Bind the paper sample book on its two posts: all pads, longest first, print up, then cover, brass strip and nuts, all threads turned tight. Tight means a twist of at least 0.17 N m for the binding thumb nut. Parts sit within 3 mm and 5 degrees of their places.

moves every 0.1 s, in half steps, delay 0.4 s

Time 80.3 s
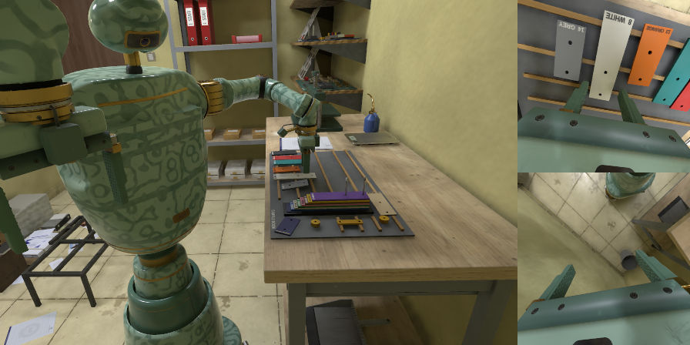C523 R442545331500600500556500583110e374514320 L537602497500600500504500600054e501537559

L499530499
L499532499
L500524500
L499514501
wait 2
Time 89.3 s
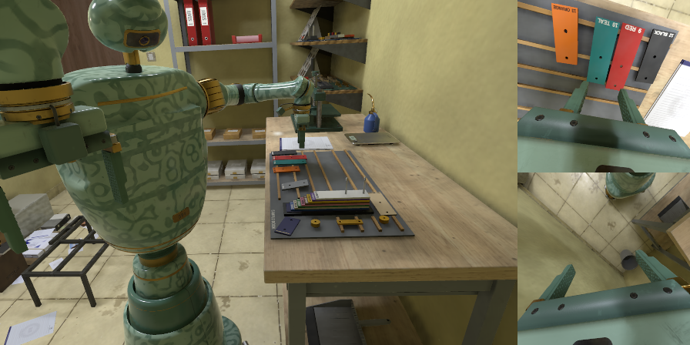C523 R442545331500600500556500583110e374514320 L537594537500600499504501600054e474545570

hold
hold
L485504502500500500466
L470508503
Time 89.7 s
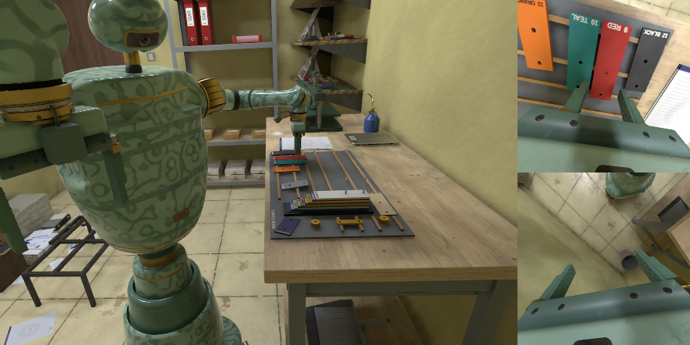C523 R442545331500600500556500583110e374514320 L536602544500600500504500600054e468551570

L466512502
L470514500
L477516501
L483516501e487514496
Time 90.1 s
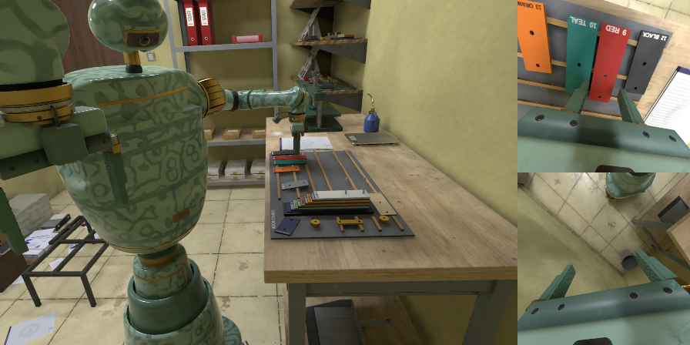C523 R442545331500600500556500583110e374514320 L534603544500600500504500600037e467551570

L492516500
L497514500
hold
L500504500
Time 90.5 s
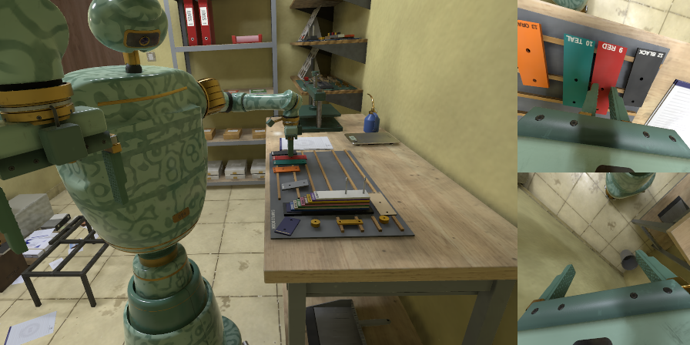C523 R442545331500600500556500583110e374514320 L528606544500600500504500600020e461552570

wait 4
L504502501
L514502502
L524502503
L534502504
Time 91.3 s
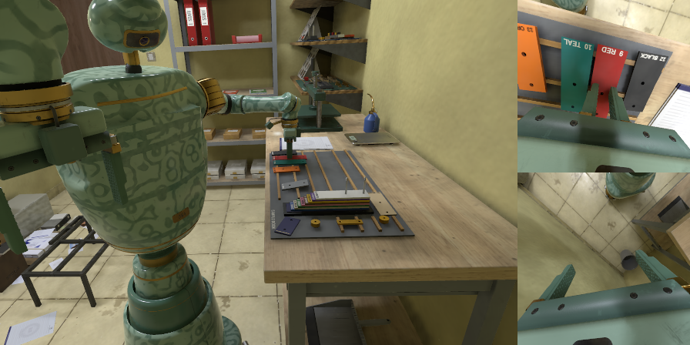C523 R442545331500600500556500583110e374514320 L527608544501600499504501600020e460554570

L537502504
L536502505
L531502504
L529502504
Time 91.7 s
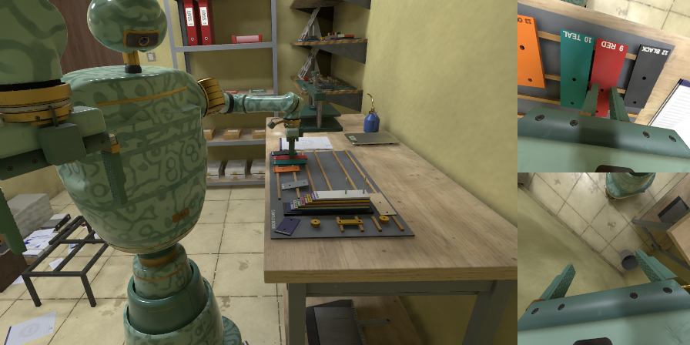C523 R442545331500600500556500583110e374514320 L531608544500600499504501600020e462554570

L521502503
hold
hold
hold
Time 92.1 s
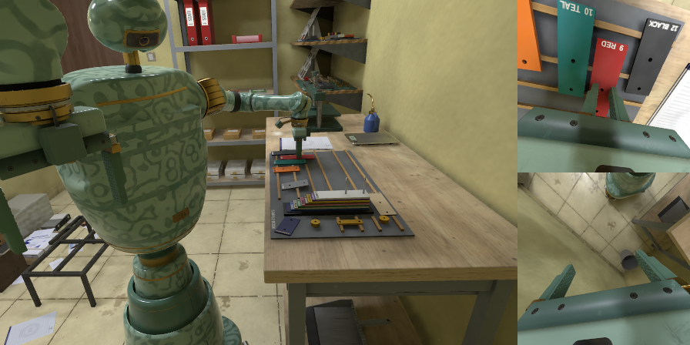C523 R442545331500600500556500583110e374514320 L538608545500600499504501600020e469552569

L501490501500500500533
L503480500
L504476498
L510480498
L517486499e520496496
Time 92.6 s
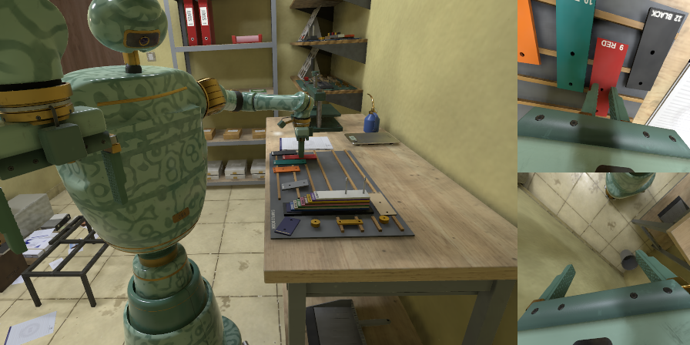C523 R442545331500600500556500583110e374514320 L540608546500600499504501600020e471552569

L523490499e524498495
L525494499e527494494
L525496499e524496495
L517498499
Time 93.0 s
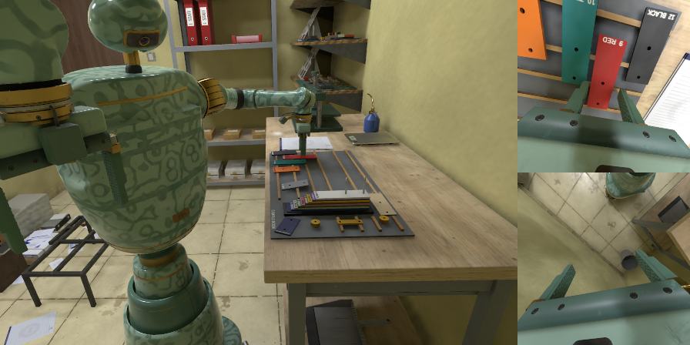C523 R442545331500600500556500583110e374514320 L541603545500600499504501600053e473550569

hold
hold
hold
hold
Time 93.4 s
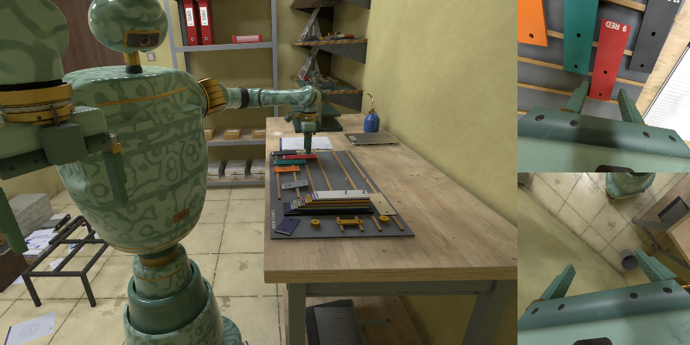C523 R442545331500600500556500583110e374514320 L547602545500600499504501600053e478549568

L497516497500498500500
L497530497
L497532500
L497524500
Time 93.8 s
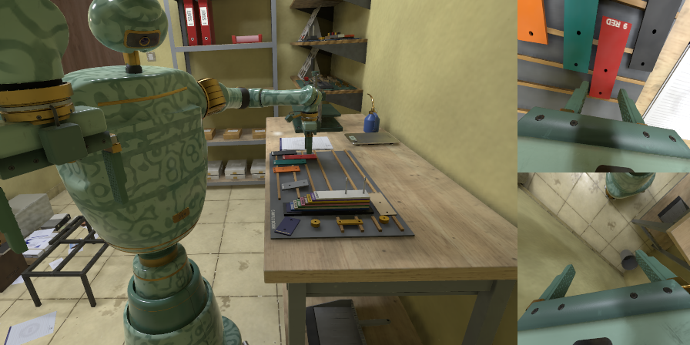C523 R442545331500600500556500583110e374514320 L547602545500600499504501600053e478549568

L497512500
hold
L500500500
hold
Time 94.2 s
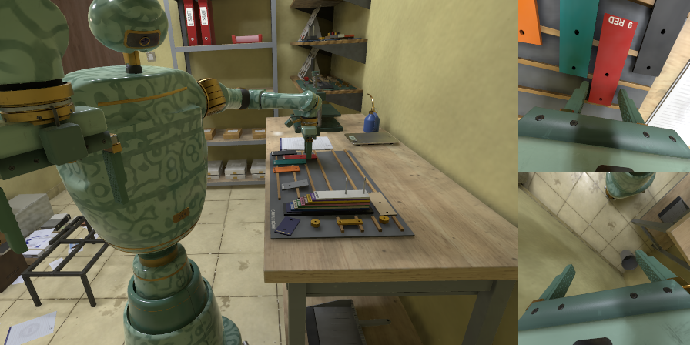C523 R442545331500600500556500583110e374514320 L547608545500600499503501600053e478549568

L500500500501500499482
hold
hold
hold
L500496500
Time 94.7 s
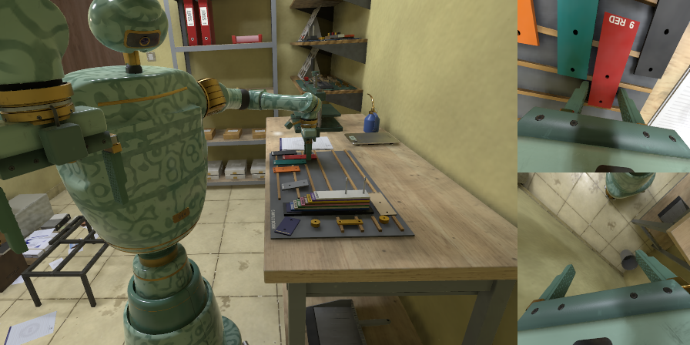C523 R442545331500600500556500583110e374514320 L547609545500600499503501600051e478550568

L500472500e503496500
L500446494e506492500
L503424481e514480499
L505412467e524472497
L509416449
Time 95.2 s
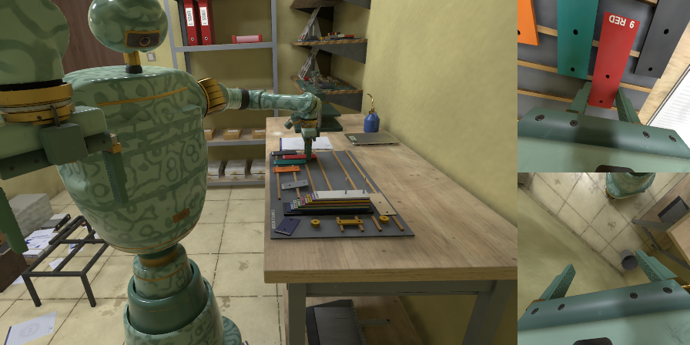C523 R442545331500600500556500583110e374514320 L547608545501600500503500600044e478550568

L512430433
L515448414
L517464400
L518478390
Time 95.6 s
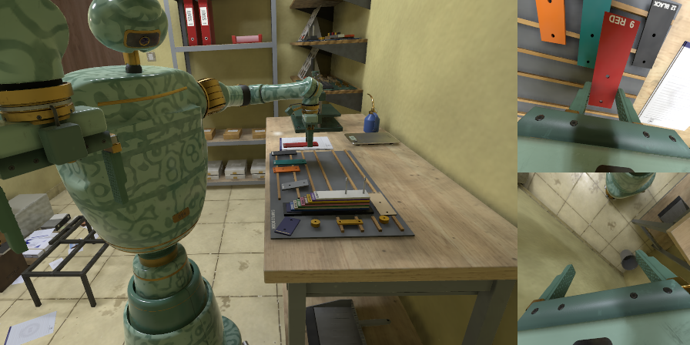C523 R442545331500600500556500583110e374514320 L547592540501600500503500600044e480546568

L518490387
L518496387
L518500387
L517500386497502500500
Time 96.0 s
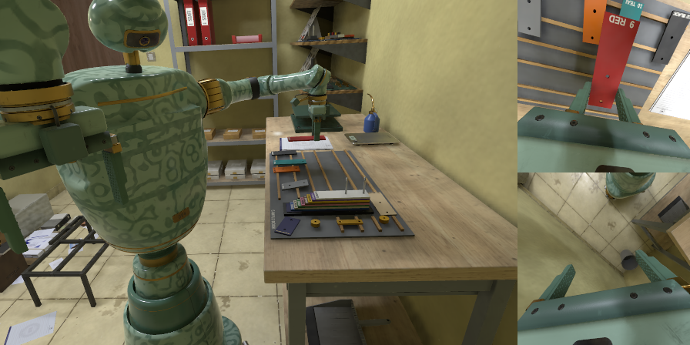C523 R442545331500600500556500583110e374514320 L551582521500600501503499600044e491539564

L518500387
L518500387e565474424
L519500386e561472420
L519498386
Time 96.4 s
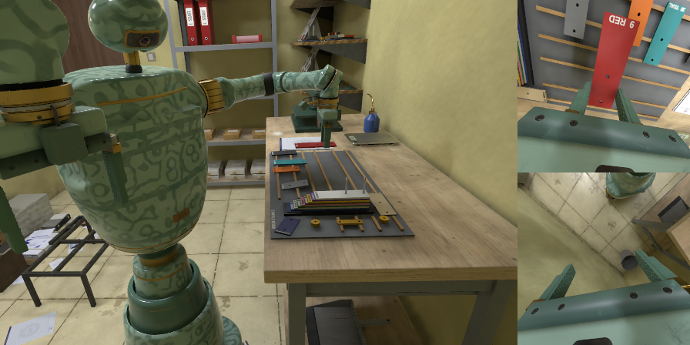C523 R442545331500600500556500583110e374514320 L555581497500600501503499600044e507534554

L518498387
L520496389
L517500394
L515504409
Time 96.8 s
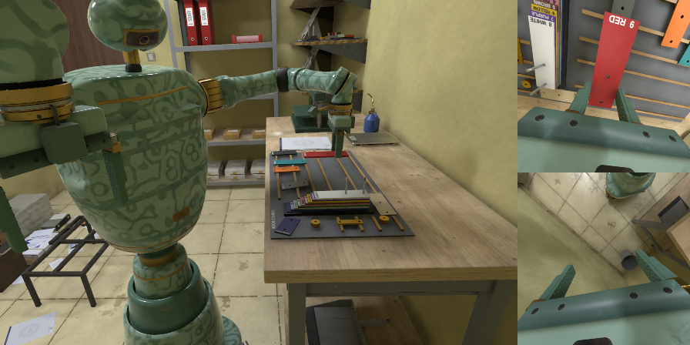C523 R442546331500600500556500583110e374513320 L559581473499600500504500600044e521529538

L513508426
L509514451
L506518473
hold
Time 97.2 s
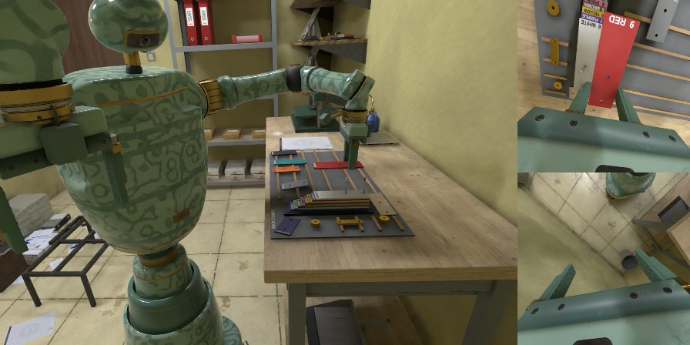C523 R442545331500600500556500583110e374514320 L562581450499600500504500600044e531526518

hold
hold
L500500500
hold
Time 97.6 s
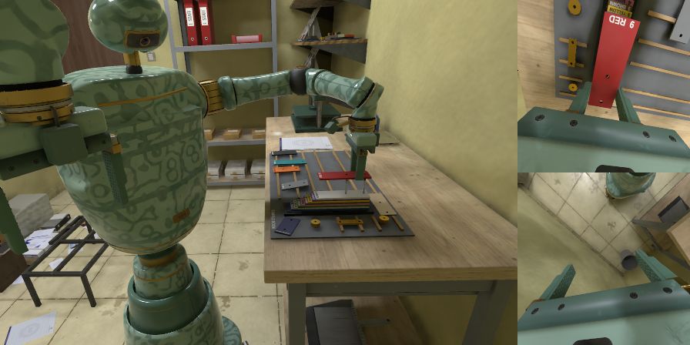C523 R442545331500600500556500583110e374514320 L564584441499600500504500600044e534527507

L501504501
L500508503
L499510501
L499510501
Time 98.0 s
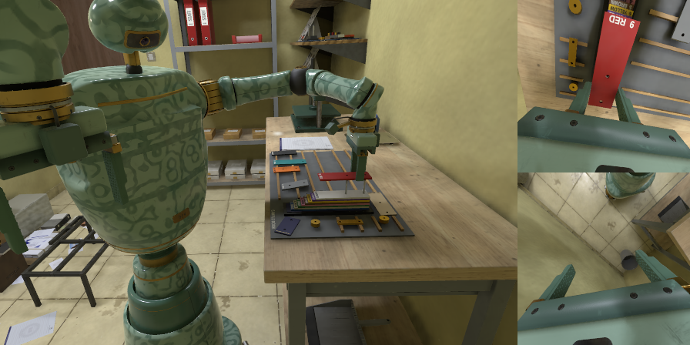C523 R442545331500600500556500583110e374514320 L564585441500600499504501600044e534527507

L500510500
L500510500
L500510500
L499498501
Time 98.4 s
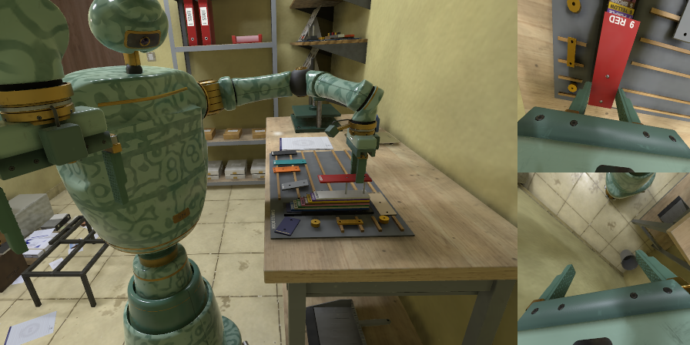C523 R442545331500600500556500583110e374514320 L564586441500600500504500600044e534528507

L499498501
hold
hold
hold
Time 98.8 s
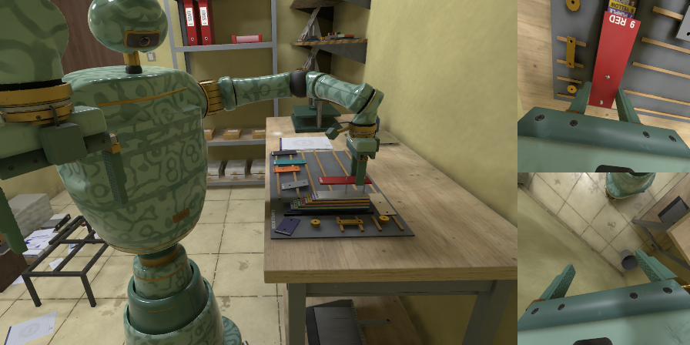C523 R442545331500600500556500583110e374514320 L564588441499600499504501600044e534529506

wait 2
L500496500
L499494501
L499498501
L499504501
L500510500
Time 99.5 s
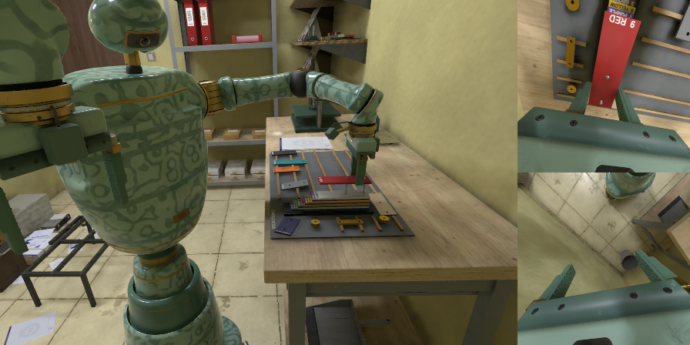C523 R442545331500600500556500583110e374514320 L564588441500600500504501600044e534529507

L500510500
L499506501
hold
hold
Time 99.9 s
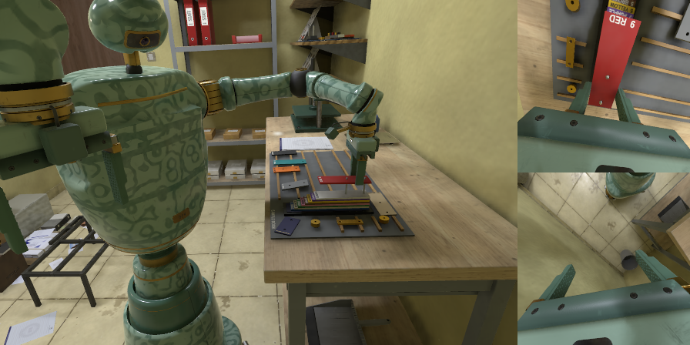C523 R442545331500600500556500583110e374514320 L564588441500600499504501600044e534529507

hold
L500512500
L500526500
L500532500
L497530500
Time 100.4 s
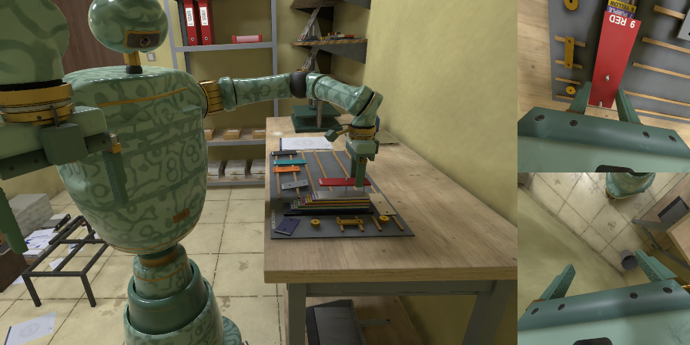C523 R442545331500600500556500583110e374514320 L564589441500600499504501600044e534530507

L497524500
L499516501
L500508500
hold
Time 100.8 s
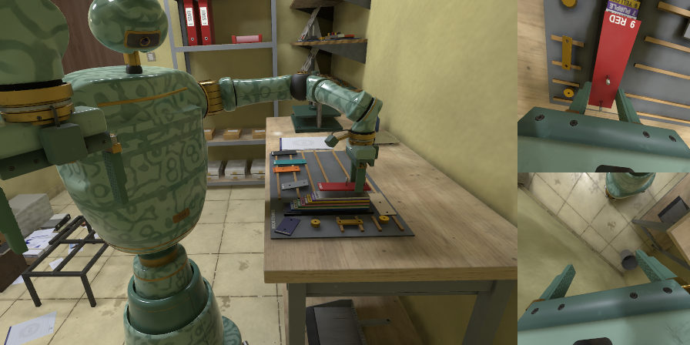C523 R442545331500600500556500583110e374514320 L564594441500600500504500600044e534532506

hold
hold
L499500501501502499510
hold
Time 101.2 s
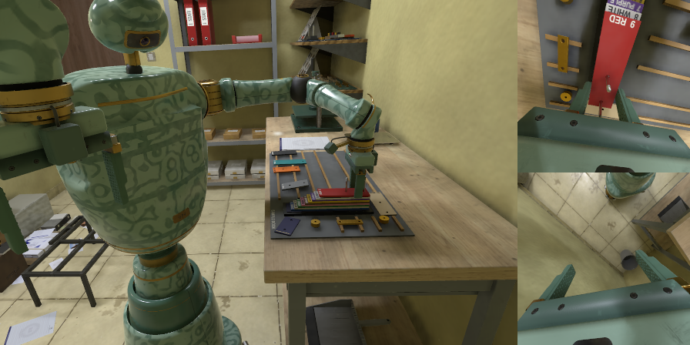C523 R442545331500600500556500583110e374514320 L564598441500600499504501600044e534534506

L499498501500500500500
hold
L500484500
L500458500
L497436506
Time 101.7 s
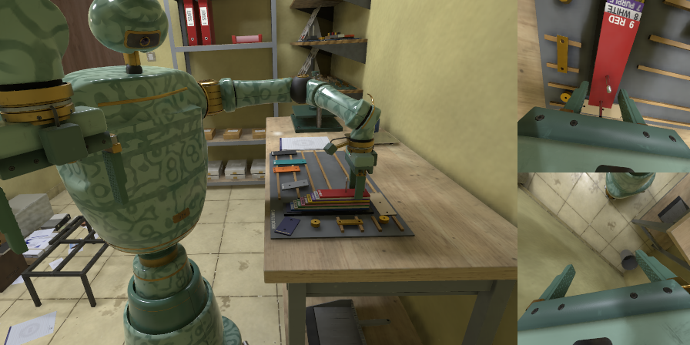C523 R442545331500600500556500583110e374514320 L564598441500600500505500600054e534534506

L493428520
L484442545
L474468576
L467488599
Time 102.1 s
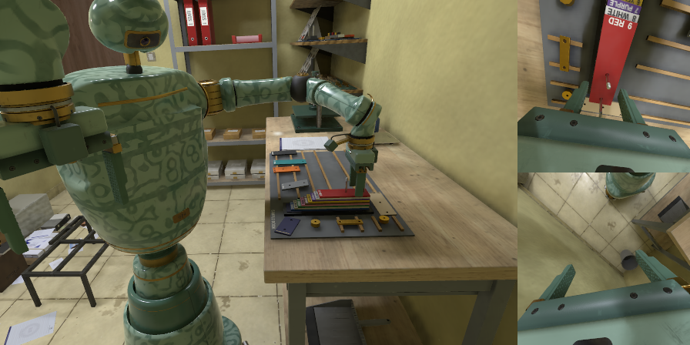C523 R442545331500600500556500583110e374514320 L564594441500600500504500600054e534532506

L463496610
L462500611
L462500614
L462500614
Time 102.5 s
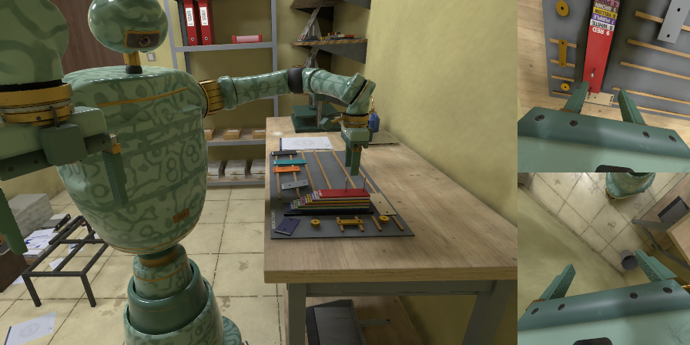C523 R442546331500600501556500583110e374514320 L561583450501600500504500600054e532527516

L461500613
L461500613
L463500612
L463502612501498501500
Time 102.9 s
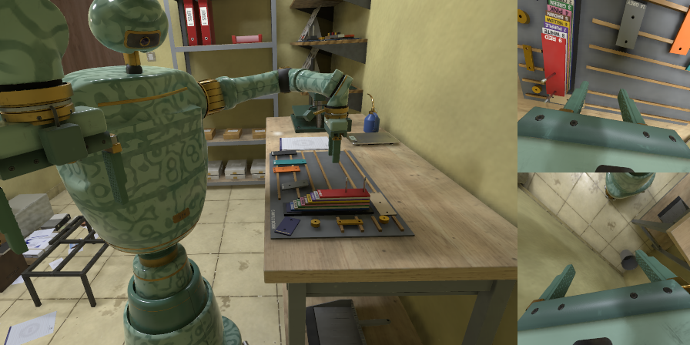C523 R442545331500600501556500583110e374514320 L553582473501600499504501600054e521530538

L462510611e405534557
L463526607e409536547
L465548598e410538537
L469564588e416542527
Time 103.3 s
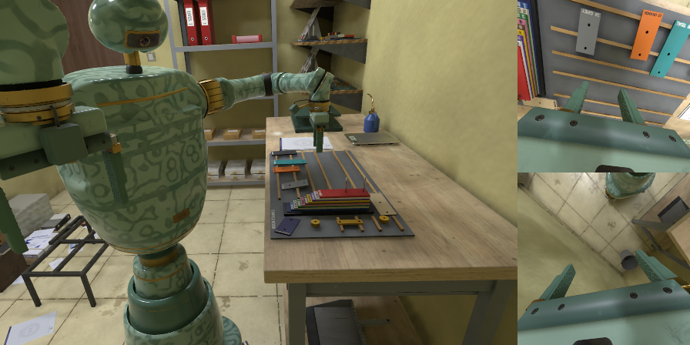C523 R442545331500600501556500583110e374514320 L546582496501600499504501600054e505535556

L473570575501500501500e427540518
L479564559e447534508
L485548540501500501500e463522505
L491528525e479512503
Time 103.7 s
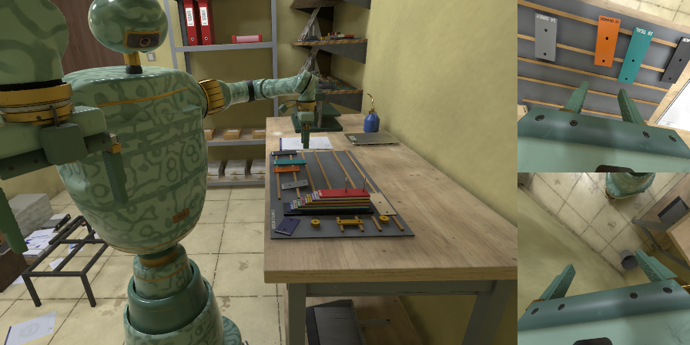C523 R442545331500600501556500583110e374514320 L538588518501600499504501600054e485543567

L495510512e487506502
hold
hold
hold
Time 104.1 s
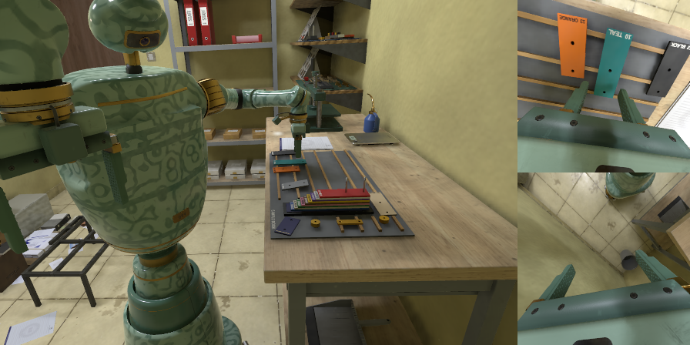C523 R442545331500600500556500583110e374514320 L534601530500600499504501600054e473550569

L500516497
L500532497
L500532500
L500522500e497516497
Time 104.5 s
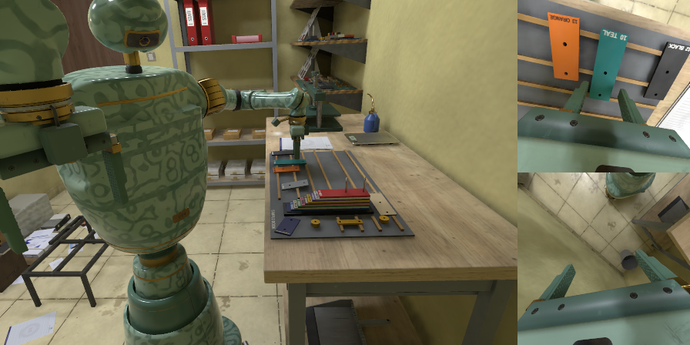C523 R442545331500600500556500583110e374514320 L533602532500600500504500600054e471551569

L500512500e496512499
hold
hold
hold
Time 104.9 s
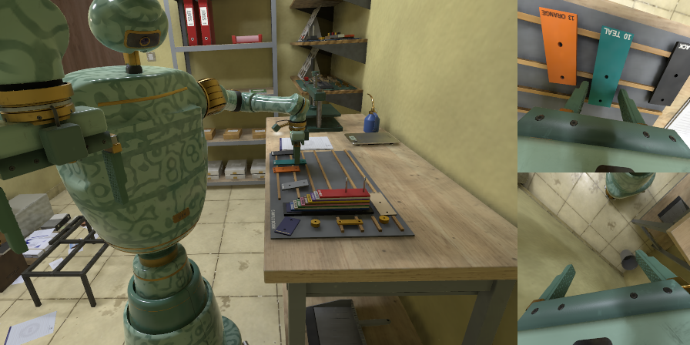C523 R442545331500600500556500583110e374514320 L533608531500600500504500600054e472552569

L499500501500500500481
hold
hold
L499498499
L499494499
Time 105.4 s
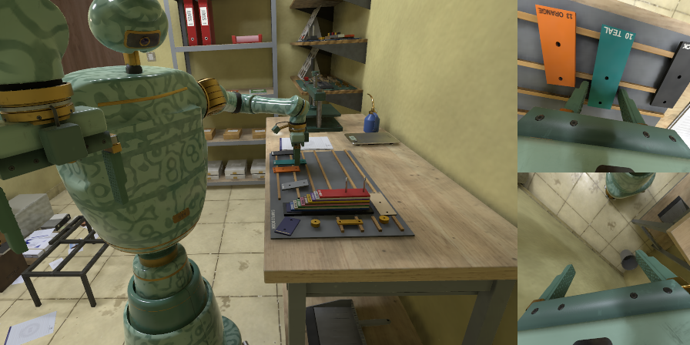C523 R442545331500600500556500583110e374514320 L533609531500600500504500600054e471553569

L501474499
L503450494
L505430486e521474500
L508418473e531472498
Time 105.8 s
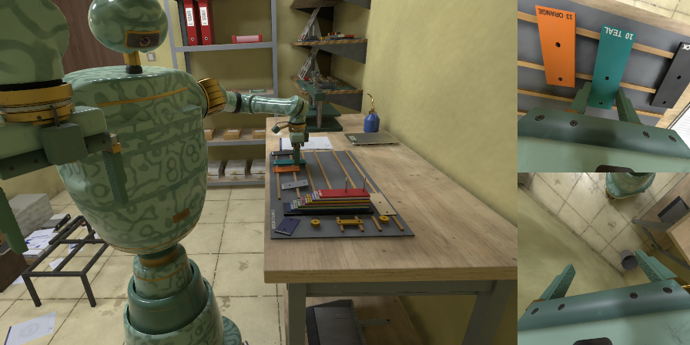C523 R442545331500600500556500583110e374514320 L533609531500600500504500600044e471553569

L515422460
L517432448
L522448434
L526460421
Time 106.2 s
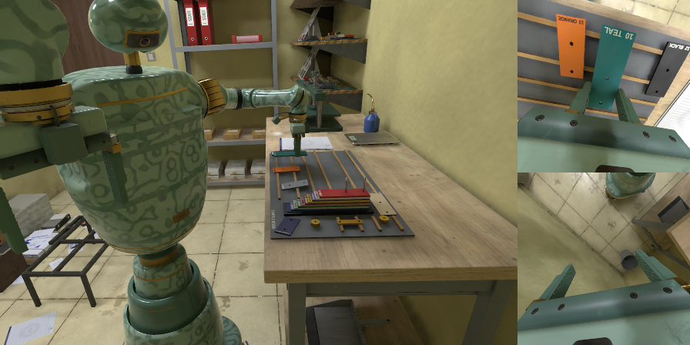C523 R442545331500600500556500583110e374514320 L534597529500600500504500600044e473549569

L531474409
L532484402
L534492399499500499500
L534496396
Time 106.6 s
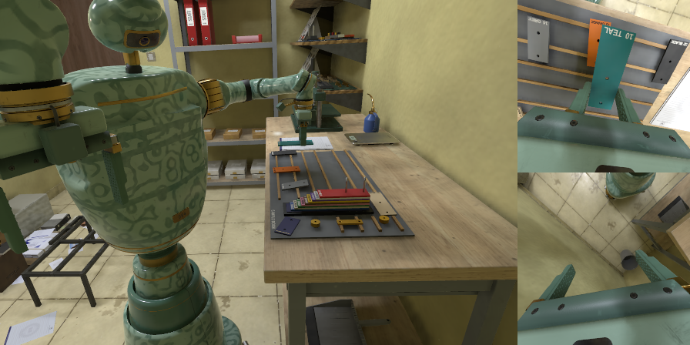C523 R442545331500600500556500583110e374514320 L538584518500600500504500600044e484541567

L534500396
L534500396
L534500396e568478421
L534500396e559476419
